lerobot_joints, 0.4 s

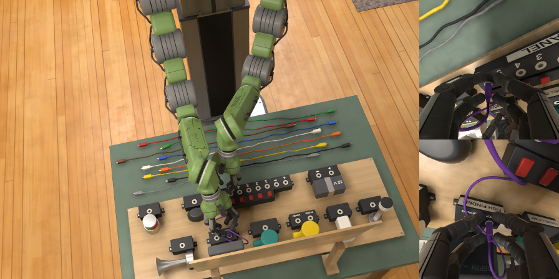R joints -3 37 13 54 158 97 44, 738 -132 75, 39 14 -91, -34 94 0, 10, tips 18 -13 146, 18 12 146, -18 13 146, -18 -13 146. L joints -31 26 17 70 144 111 54, 600 -110 77, 31 -18 -93, 50 86 0, 9, tips 18 13 146, 18 -12 146, -18 -13 146, -18 13 146. Torso joints 691. Base. Camera 1219 -164 1496, -49 3 -87, 19 98 -8
{"right_j1.pos": -3.1, "right_j2.pos": 37.1, "right_j3.pos": 13.2, "right_j4.pos": 54.4, "right_j5.pos": 157.6, "right_j6.pos": 97.2, "right_j7.pos": 43.8, "right_grip.pos": 8, "right_thumb_x.pos": 18.4, "right_thumb_y.pos": -13.3, "right_thumb_z.pos": 146.0, "right_index_x.pos": 18.4, "right_index_y.pos": 12.3, "right_index_z.pos": 146.0, "right_middle_x.pos": -18.4, "right_middle_y.pos": 13.1, "right_middle_z.pos": 146.1, "right_ring_x.pos": -18.4, "right_ring_y.pos": -13.0, "right_ring_z.pos": 145.9, "left_j1.pos": -30.7, "left_j2.pos": 25.8, "left_j3.pos": 17.0, "left_j4.pos": 70.0, "left_j5.pos": 143.7, "left_j6.pos": 111.3, "left_j7.pos": 54.3, "left_grip.pos": 8, "left_thumb_x.pos": 18.4, "left_thumb_y.pos": 13.4, "left_thumb_z.pos": 146.5, "left_index_x.pos": 18.4, "left_index_y.pos": -12.1, "left_index_z.pos": 146.2, "left_middle_x.pos": -18.4, "left_middle_y.pos": -12.9, "left_middle_z.pos": 146.2, "left_ring_x.pos": -18.4, "left_ring_y.pos": 13.2, "left_ring_z.pos": 146.2, "t1.pos": 691.4, "forward.pos": 0.0, "left.pos": 0.0, "turn_left.pos": 0.0}

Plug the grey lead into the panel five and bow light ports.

{"right_j1.pos": -3.0, "right_j2.pos": 36.0, "right_j3.pos": 14.2, "right_j4.pos": 55.6, "right_j5.pos": 156.8, "right_j6.pos": 98.9, "right_j7.pos": 43.1, "right_grip.pos": 12, "right_thumb_x.pos": 18.4, "right_thumb_y.pos": -15.0, "right_thumb_z.pos": 146.2, "right_index_x.pos": 18.4, "right_index_y.pos": 14.9, "right_index_z.pos": 146.5, "right_middle_x.pos": -18.4, "right_middle_y.pos": 15.9, "right_middle_z.pos": 146.5, "right_ring_x.pos": -18.4, "right_ring_y.pos": -16.0, "right_ring_z.pos": 146.3, "left_j1.pos": -30.8, "left_j2.pos": 25.0, "left_j3.pos": 17.8, "left_j4.pos": 70.8, "left_j5.pos": 142.8, "left_j6.pos": 112.7, "left_j7.pos": 53.7, "left_grip.pos": 12, "left_thumb_x.pos": 18.4, "left_thumb_y.pos": 14.9, "left_thumb_z.pos": 146.8, "left_index_x.pos": 18.4, "left_index_y.pos": -15.0, "left_index_z.pos": 146.6, "left_middle_x.pos": -18.4, "left_middle_y.pos": -15.5, "left_middle_z.pos": 146.6, "left_ring_x.pos": -18.4, "left_ring_y.pos": 16.0, "left_ring_z.pos": 146.6, "t1.pos": 691.6, "forward.pos": 0.1, "left.pos": 0.0, "turn_left.pos": 0.0}
